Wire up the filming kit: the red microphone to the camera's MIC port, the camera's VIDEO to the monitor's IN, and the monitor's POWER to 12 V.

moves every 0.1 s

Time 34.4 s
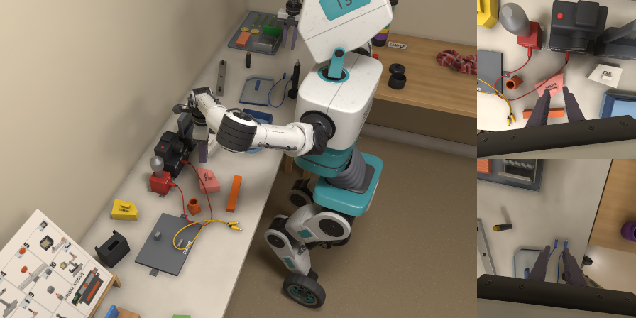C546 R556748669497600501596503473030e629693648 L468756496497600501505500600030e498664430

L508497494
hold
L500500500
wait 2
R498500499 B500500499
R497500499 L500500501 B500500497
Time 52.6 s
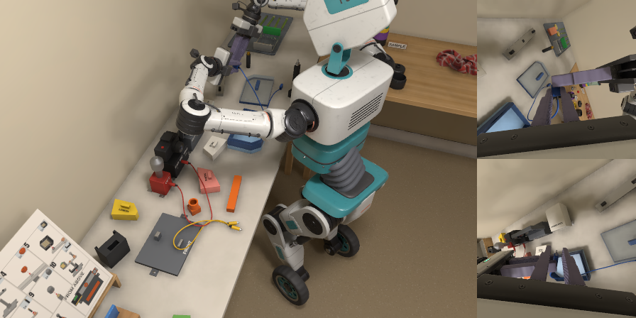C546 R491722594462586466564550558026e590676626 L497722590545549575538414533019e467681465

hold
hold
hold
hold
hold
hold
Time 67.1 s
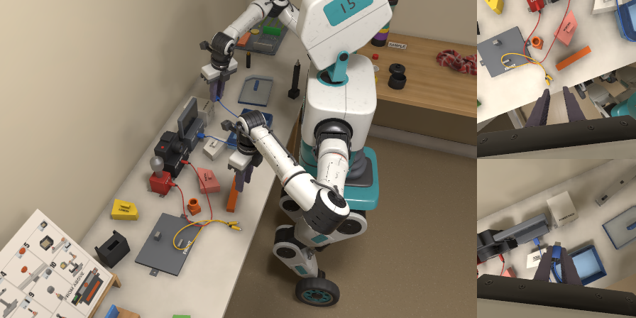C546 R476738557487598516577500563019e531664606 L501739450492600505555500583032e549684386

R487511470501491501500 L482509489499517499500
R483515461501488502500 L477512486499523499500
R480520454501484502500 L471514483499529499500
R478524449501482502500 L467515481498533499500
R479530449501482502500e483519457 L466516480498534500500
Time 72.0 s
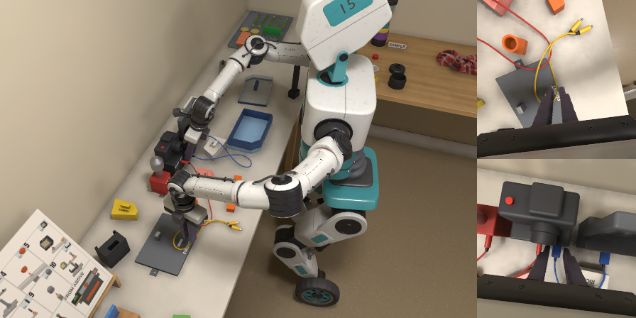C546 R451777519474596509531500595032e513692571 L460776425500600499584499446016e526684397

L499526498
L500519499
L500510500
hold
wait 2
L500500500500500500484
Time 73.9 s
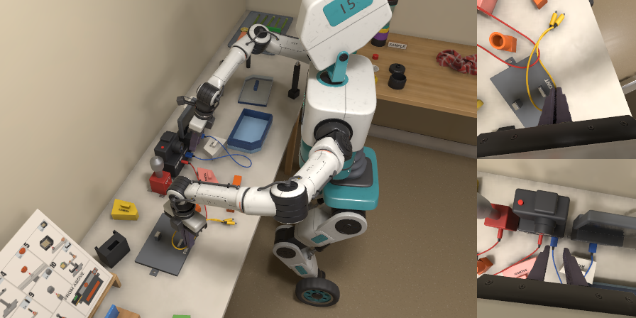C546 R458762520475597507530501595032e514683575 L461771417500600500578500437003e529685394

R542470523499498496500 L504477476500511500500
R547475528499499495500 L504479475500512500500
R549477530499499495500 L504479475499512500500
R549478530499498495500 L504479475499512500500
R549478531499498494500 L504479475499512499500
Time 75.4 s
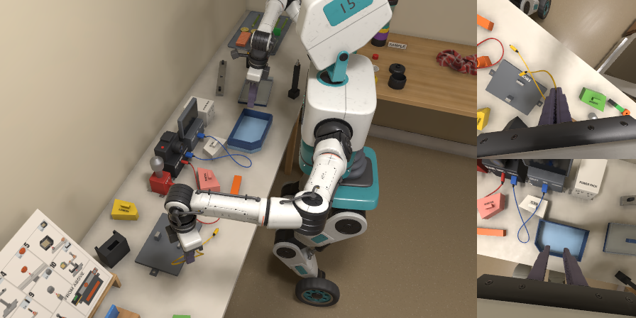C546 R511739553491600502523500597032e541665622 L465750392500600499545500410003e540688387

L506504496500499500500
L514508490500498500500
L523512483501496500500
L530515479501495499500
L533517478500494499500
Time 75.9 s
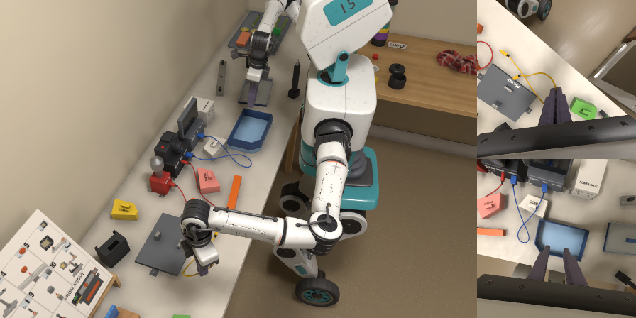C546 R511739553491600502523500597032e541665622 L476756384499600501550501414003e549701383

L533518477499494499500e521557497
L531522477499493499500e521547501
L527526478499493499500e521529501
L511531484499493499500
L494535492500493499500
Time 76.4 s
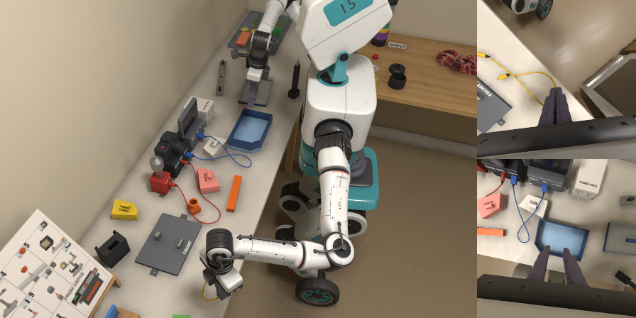C546 R511739553491600502523500597032e541665622 L487770374500600500561500421003e559723382

L483534499500494500500
L480531502500496501500
L486526501500497501500
L494520500
L498511501
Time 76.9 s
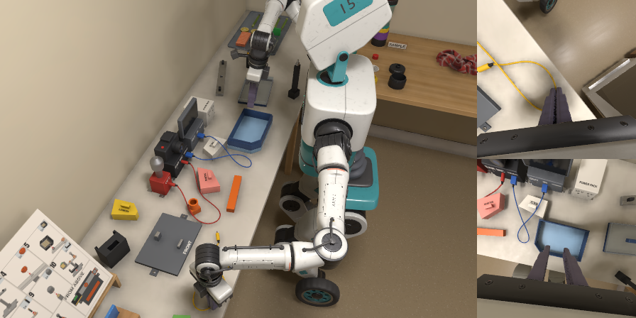C546 R511739553491600502523500597032e541665622 L481784374501600500566500425003e555718382

hold
L499500500
hold
L500500500
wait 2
L500500500500500500527
hold
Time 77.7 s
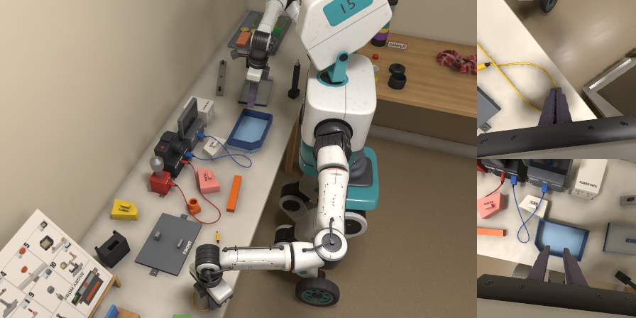C546 R511739553491600502523500597032e541665622 L481785374500600500566500425003e555718382

hold
hold
hold
hold
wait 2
R502499509500501499500 L500490500500498500500
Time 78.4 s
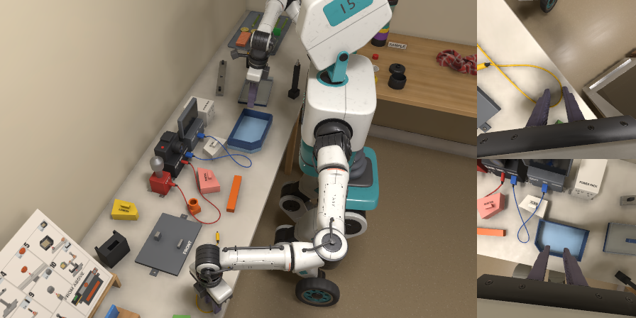C546 R511739553491600502523500597032e541665622 L481785374500600500566500425030e555718382

R505499519500502499500 L500479502500496499500
R508499532499503499500e523507526 L501468509501492498500
R510498543499504499500e533511533 L501463518503487497500
R513497551500505499500e539518536 L502469537505481497500
R514497556500505498500e542524535 L502480555506476496500
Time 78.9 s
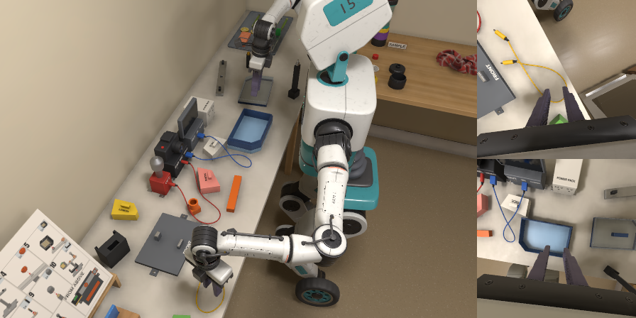C546 R515738572493600501530501596032e556671637 L481769383503600505580501440030e553714382

R514497558500505498500e544528532 L502487563506473496500
R514497559500506498500e545528526 L502489565507473496500
R514498559500506498500e543529520 L502491565508473497500
R514497559501505498500e540529515 L501493563508474498500
R514497559501505498500 L500503553508477499500
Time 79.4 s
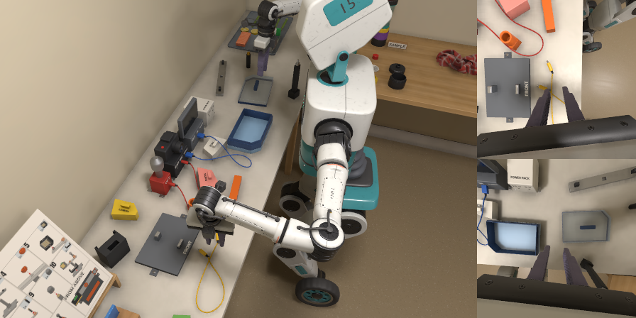C546 R523736604496600500539501592032e580688651 L482763418503598518599500487030e551707382

R514497558501506498500 L500514540507480500500
R513497553501506498500 L500520522505487500500
R511498547500504498500 L499521508503493500500
R508500535500503498500 L499514502
R505502522501502499500
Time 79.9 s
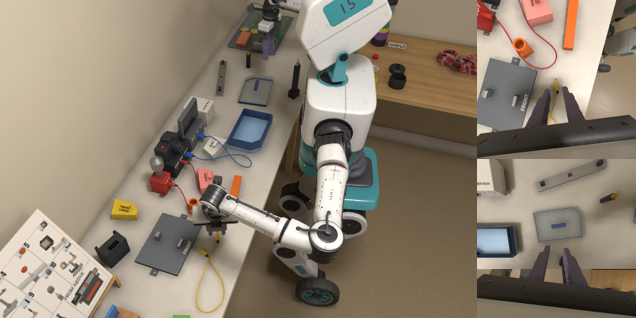C546 R529735630500600498547501588032e594700654 L482772429498597525600499509030e551710382

R502502511
hold
R499500501501501500500
hold
hold
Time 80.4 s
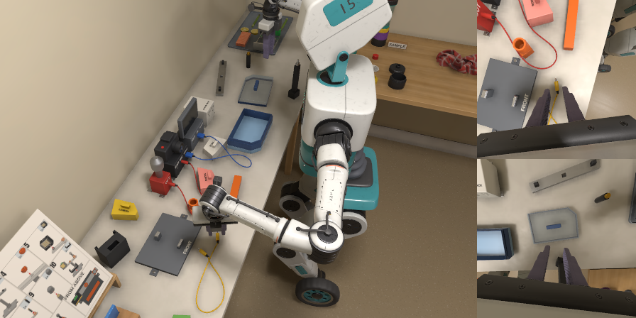C546 R530736633500600500548500588032e595701654 L482772429498597526600500508030e552710382

L500508501
L500516502500499501500
L500522504
L500524506
L500522505
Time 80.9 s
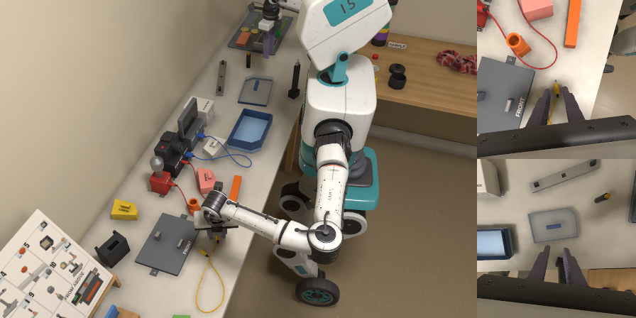C546 R530736633500600500548500588032e595701654 L482781431497597526600500509030e551710382

L500517504
L500510502
hold
hold
L499501501501499500470
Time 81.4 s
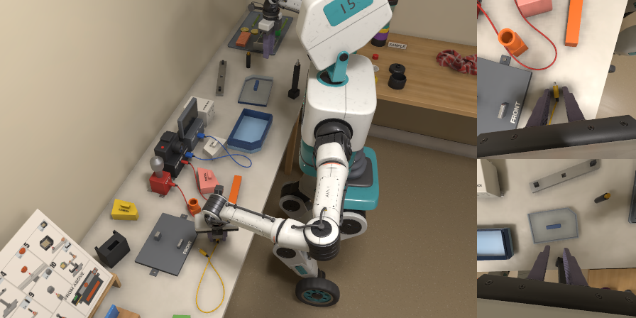C546 R530736633500600500548500588032e595701654 L482785432497597525600500509030e550707382

hold
hold
hold
hold
hold
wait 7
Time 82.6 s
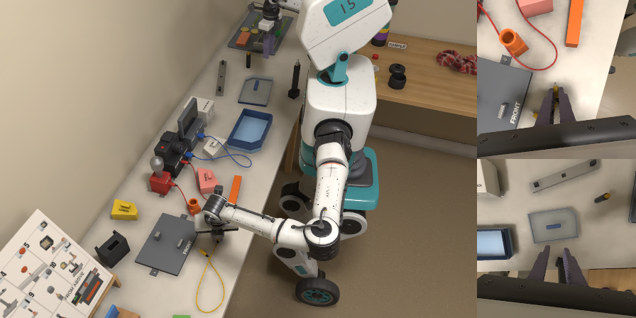C546 R530736633500600500548500588032e595701654 L482785432497597526600500510010e550707382

Re500500501 L499491500502500500500e507531500
L499480501505500500500
L501466506510501500500
L505459510515501500500
L508459522523500500500
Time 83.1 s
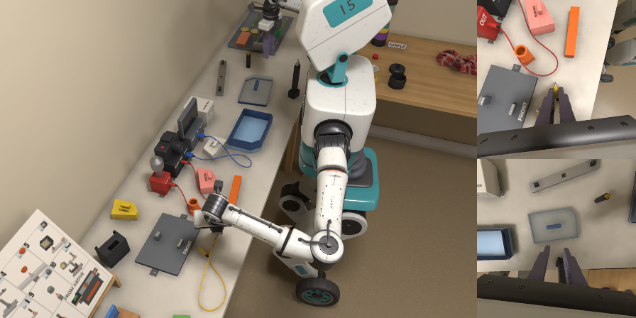C546 R530736633500600500548500588032e595701654 L482775433497593537600500510010e554723383

L510462534529498500500
L508469547525496498500e506522507
L504476557517494496500
L500484557508493494500
L497489554503493494500
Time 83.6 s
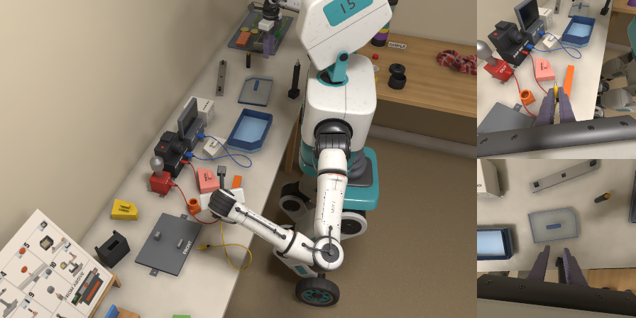C546 R530736633500600500548500588032e595701654 L485757460495572569598490517010e554731385

L495492547501493495500
L496494538500493495500e477495505
L496495534500494495500e473523515
R500500499 L495495536500495495500e468529521
L495494546499494494500e459526529
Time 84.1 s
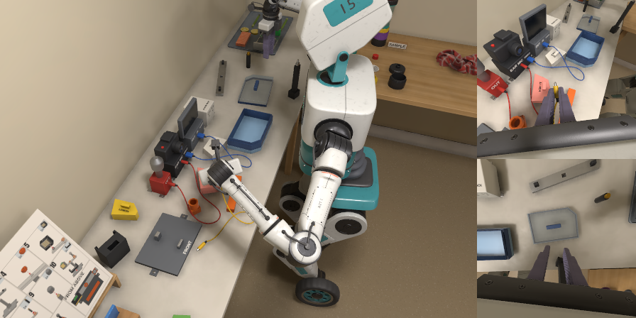C546 R530736633500600500548500588032e595701654 L483754482495572569594480528010e539732390

L494493556498492493500e451523538
L492494560497489494500
L491496560496487495500
L491500559495485496500
L490504558492483497500
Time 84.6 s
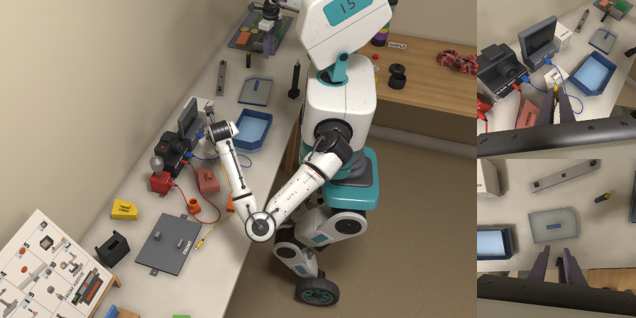C546 R530736633500600500548500588032e595700654 L478752514489578561583473549010e512739415

L488508556488480498500
L488512554486477498500
L488515551484475498500
L489518547482475497500e482475582
L490521541484476496500e492474573
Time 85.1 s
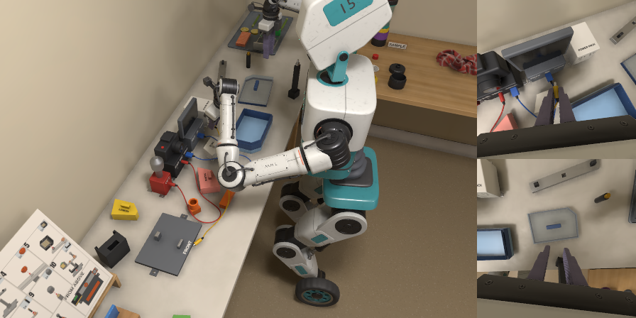C546 R530736633500600500548500588032e595700654 L472758544474592528553489584010e494730458

L491525535487479495500e502482562
L492529523492486496500e506495541
L492531513496492498500
L493529506
L495523502
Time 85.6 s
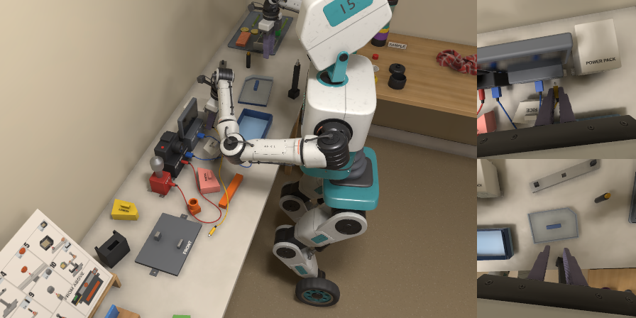C546 R530736633500600500548500588032e595701654 L468773556475596508532501595010e496727479

L498512500
hold
L500501499
hold
hold
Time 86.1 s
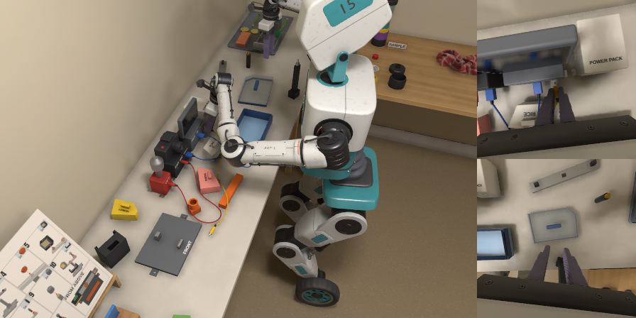C546 R530736633500600500548500588032e595701654 L467776555475596508532500595010e497729478

hold
L499500501
L497500501500499499500
L496499501
L496499501
L495500502
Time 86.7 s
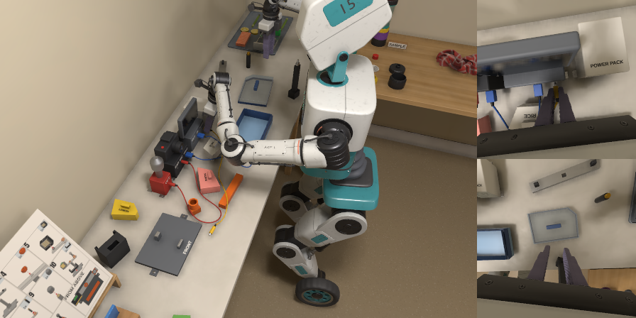C546 R530736633500600500548500588032e595701654 L466776556476597508531500595010e497728479

L494500503500500501500
L492500503
L491499503501500502500
L490499503
L490499503
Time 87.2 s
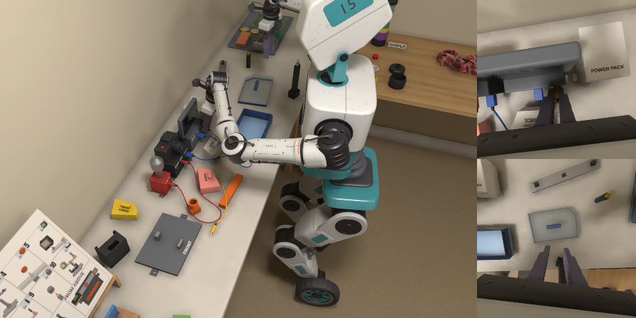C546 R530736633500600500548500588032e595701654 L463776557476597508532500595010e497727480

L490499503
hold
hold
L494500502
L498500501502500502500
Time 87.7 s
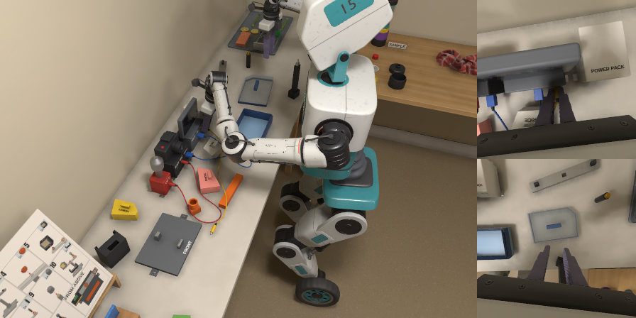C546 R530736633500600500548500588032e595701654 L463776557477597507532500595010e497727481

L500500500501500501500
L501500500
hold
L501500500
hold
hold
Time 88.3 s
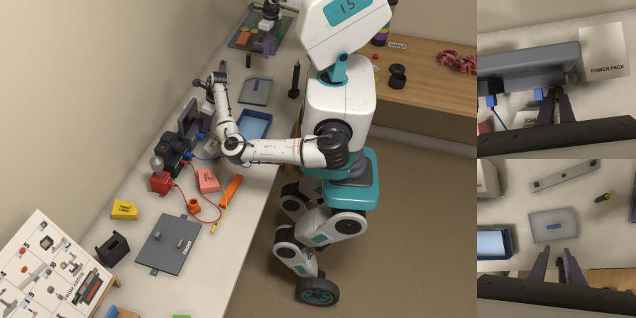C546 R530736633500600500548500588032e595701654 L463776557475597508532500595010e497728480

L502500500500500499519
hold
hold
hold
hold
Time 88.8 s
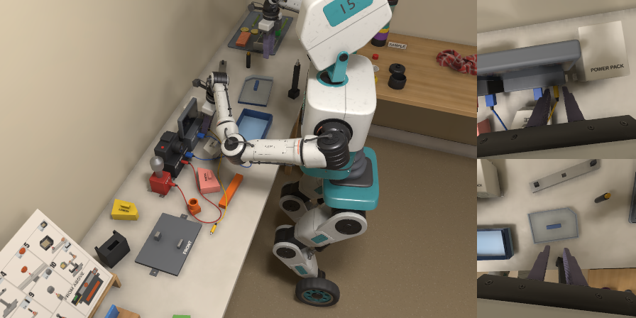C546 R530736633500600500548500588032e595701654 L464776557476597508532500595029e497728480

hold
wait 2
L502490499500499501500
L504480497500497501500
L507470489500492501500
L509466479500488501500e492481487
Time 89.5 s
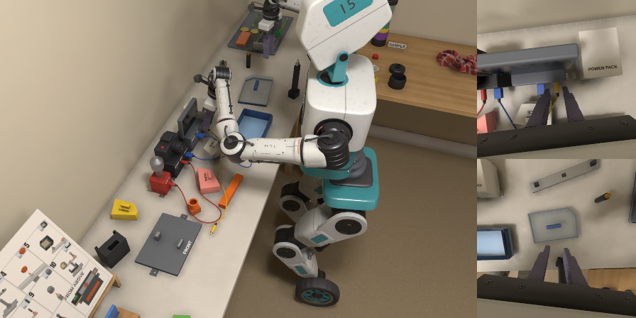C546 R530736633500600500548500588032e595701654 L466768554474596507526500597029e496725479

L508475462500483501500e487475468
L506488445500479502500e486473452
L506497436500477502500e490472445
R500499500 L506500434500476501500e495466444
L506501434499476501500e501463448
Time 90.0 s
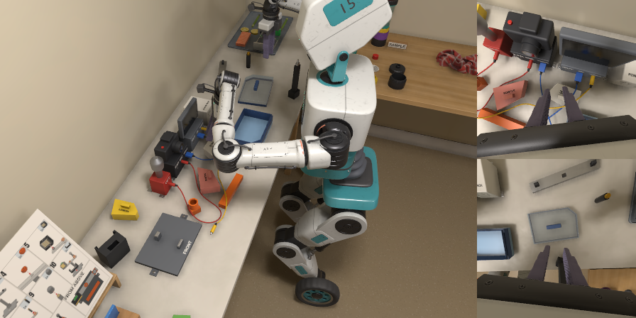C546 R530736633500600500548500588032e595701654 L470761526469595497487499599029e490710454

L505501434499476501500e506474452
L506501434499476501500e510479453
L507503434498476500500e513487453
L506500435498476501500e516486457
L506501434498476501500e520488456
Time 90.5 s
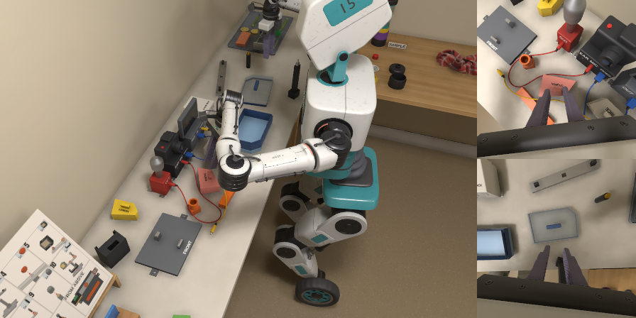C546 R530736633500600500548500588032e595700654 L473761490471594482445499584029e497699427

L507501434498477501500e523496457
L507501435498477501500e525503460
L507500436497477501500e527502462
L507502438497477501500
L507510448497479501500
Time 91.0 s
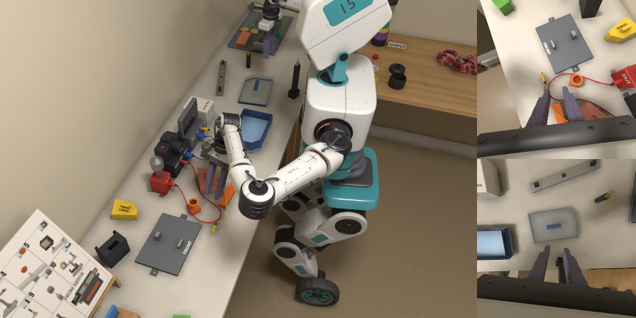C546 R530736633500600500548500588032e595700654 L477762455479592468415499552029e512699404

L505520462498483500500
L502523480498490500500
L501521493499495500500
L501513500
hold
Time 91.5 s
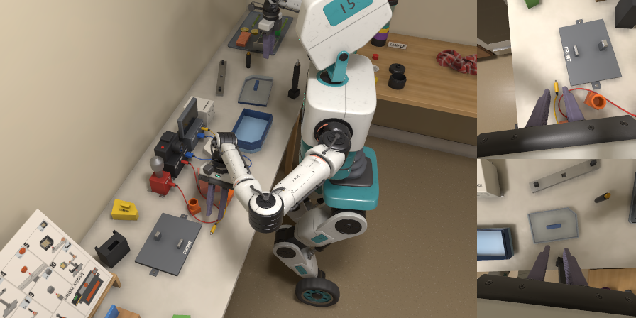C546 R530736633500600500548500588032e595701654 L479772444486592462407500536029e516704400

hold
hold
hold
L500507498502500499500
L500514495505501498500
L500521492507502498500
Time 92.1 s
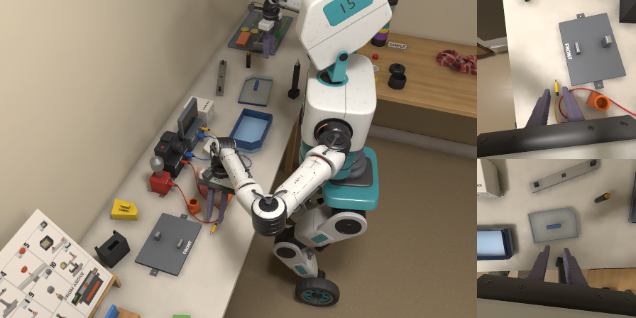C546 R530736633500600500548500588032e595700654 L479776443487594467407500537029e518705398

L499524492507502498500
L499522494505501498500
L499517495
L499510497
hold
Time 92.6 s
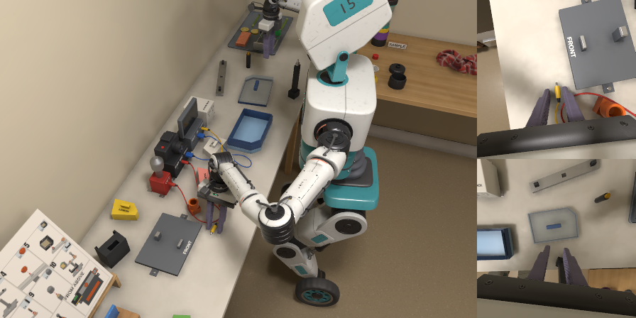C546 R530736633500600500548500588032e595700654 L478785440489596473407500538030e523708394

hold
hold
hold
L500500500500500500470
hold
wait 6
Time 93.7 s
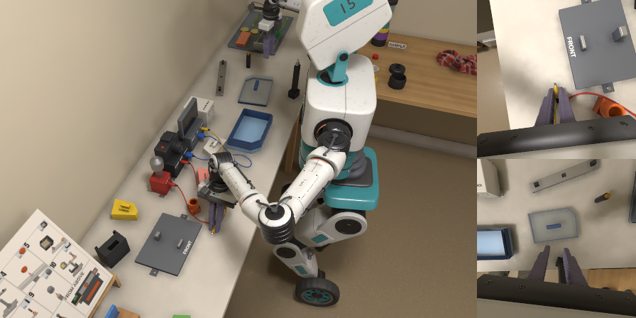C546 R530736633500600500548500588032e595700654 L478785440489596473407500538010e523708394

L500490502500501500500
L501479504500502500500
Re499500500 L502465507500504500500e499487501
L503453509499505500500e498483501
L502445513499507500500e494483505
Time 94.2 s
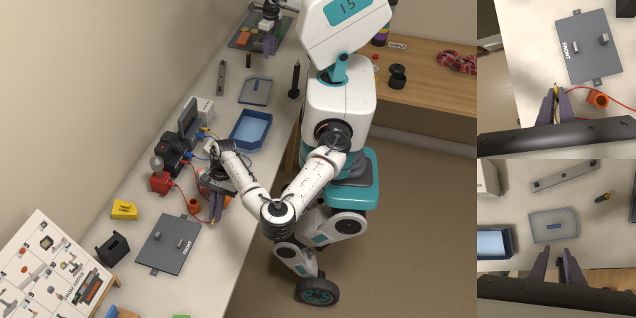C546 R530736633500600500548500588032e595700654 L479770443487595473410499543010e523703394

L500442517499510500500e490481509
L499441521499512500500e486476515
L498443526499514500500e486468518
L498450536499516501500e486458524
L498458545499517501500e488449531
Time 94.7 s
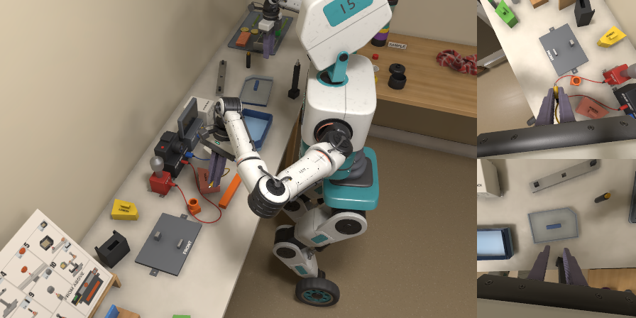C546 R530736633500600500548500588032e595701654 L479739457479595476423500564010e516687403

L499470553499517501500e486455537
L501480559499517501500e482468542
L501490562499517501500e479479547
L502495563500516501500e481485547
L503499564501516501500e483490548
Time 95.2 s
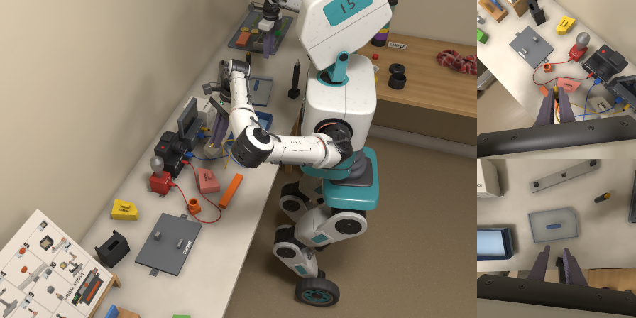C546 R530736633500600500548500588032e595701654 L479729489471594481447501585010e506670427

L503500565501515501500e486492550
L502501565501515501500e489494551
L502501564500516501500
L502503564501516502500
L502508564501516502500
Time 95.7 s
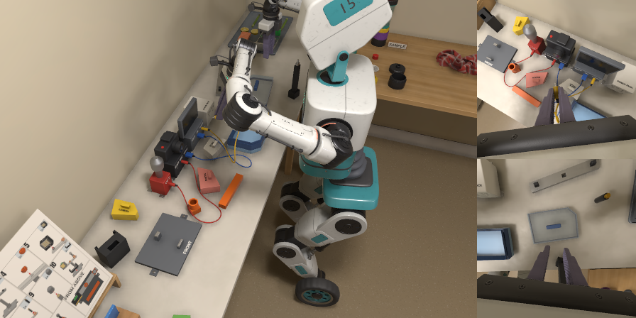C546 R530736633500600500548500588032e595700654 L481729525465593490474501597010e501667456

L501515562501517502500e499509547
L499522561501517502500e500513543
L497530556501517502500e497523540
L496538551501516502500
L496544546501516501500
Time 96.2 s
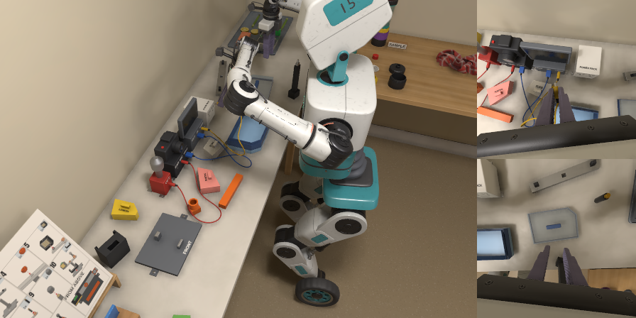C546 R530736633500600500548500588032e595700654 L480743557461592501505501600010e500677481

L495547541502515501500
L493547533502513502500
L491544526501511502500
L490538518501508501500e500522510
L489533510501506500500e499518505
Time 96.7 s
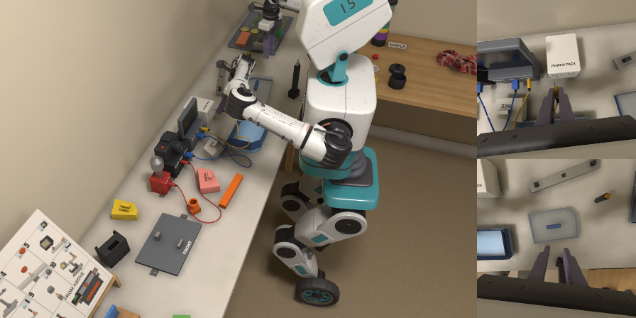C546 R530736633500600500548500588032e595700654 L477767574461591511528501596010e500692493

L489527505501504500500
L491521503
L495512501500501501500
hold
L500500499500500500500
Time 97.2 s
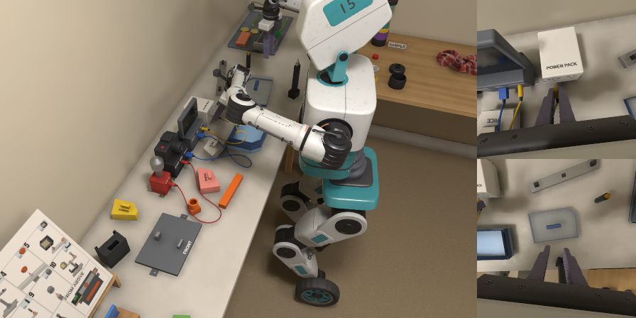C546 R530736633500600500548500588032e595701654 L473776576461591513532500595010e500698494

hold
hold
L499500500
L497500501500499499500
L496500502
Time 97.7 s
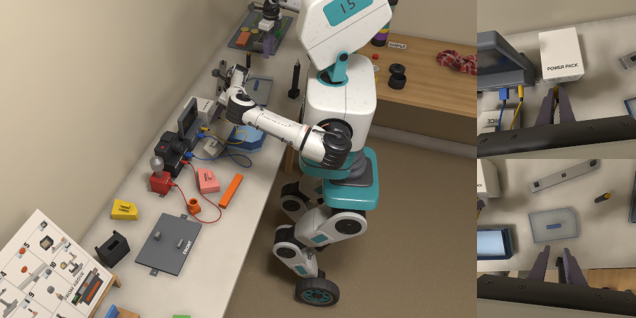C546 R530736633500600500548500588032e595701654 L473776576462592513531500595010e500698494

L495500502
L494500502
L493500502501500501500
L492499502501500502500
L490499502
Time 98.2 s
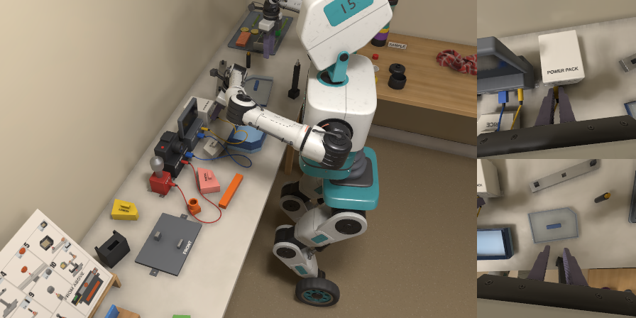C546 R530736633500600500548500588032e595701654 L471777577462592513531500595010e500699495

L488499503
L486499504501500503500
L486500503
hold
hold
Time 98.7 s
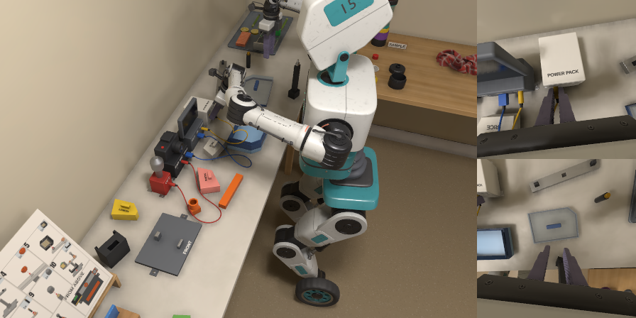C546 R530736633500600500548500588032e595701654 L470777577462592513531500595010e500700495

L490499502
hold
L491499502
L494500501501500502500
L498500500501500501500
